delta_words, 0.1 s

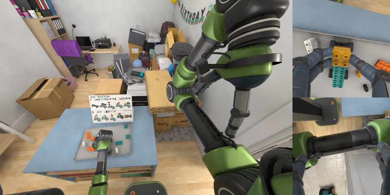R 179 202 175, 0 100 0, -8 0 100, 126, tips 0 -75 146, 12 74 147, -12 74 147. L -325 836 263, 3 100 0, -98 3 -17, 26, tips 0 21 144, 12 -21 146, -12 -22 146. Base. Camera 1703, 0 70 72, 100 0 0

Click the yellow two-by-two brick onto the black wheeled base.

R right 0 L down 9 near 1 tipright 1 close 15t500480492i500517494m500517494 B500500500
